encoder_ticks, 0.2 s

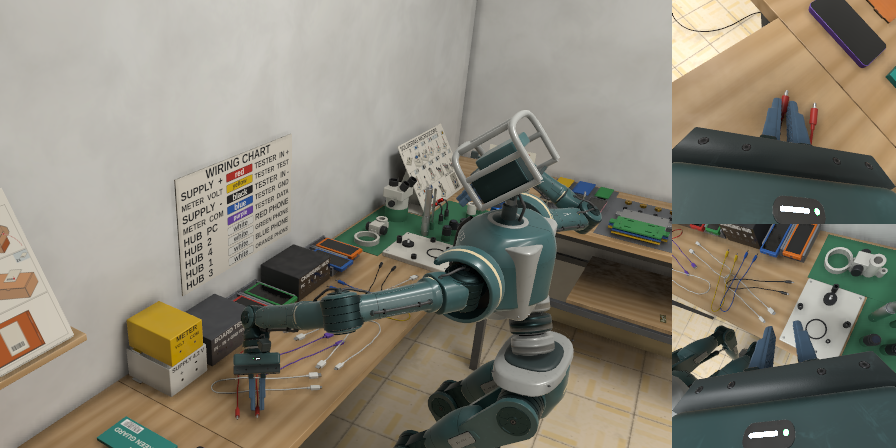R joints 116 119 -82 130 -64 82 -20, 292 -390 259, 54 39 -74, 59 -81 -1, 26. L joints 95 60 -124 76 -104 97 146, 398 559 24, -42 53 -74, 79 62 -1, 9. Torso joints 296. Base. Camera -373 1526 1087, 46 -78 -43, -85 -53 4
3365,3406,1114,3527,1323,2983,1824,26,3132,2727,634,2913,859,3151,3706,9,296,0,0,2048

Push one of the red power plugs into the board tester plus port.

3365,3407,1114,3527,1323,2983,1824,26,3178,2776,628,2974,817,3169,3672,0,296,0,0,2048
